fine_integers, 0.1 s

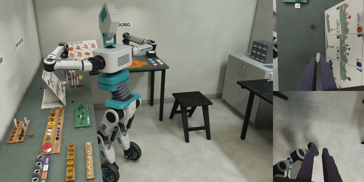R 242 -497 182, -6 6 -100, -70 -71 0, 19. L 363 234 195, -7 5 -100, 59 81 0, 10. Base. Camera -1164 1577 899, 48 -78 -39, -85 -53 1
24234,-49733,18235,-28726,11844,1180,1891,36267,23383,19482,-9407,-29095,-386,1050,0,0,0

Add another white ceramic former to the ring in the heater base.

24237,-49750,18219,-28716,11836,1195,1891,39746,19325,19483,-7500,-29699,-216,950,-1,1,0
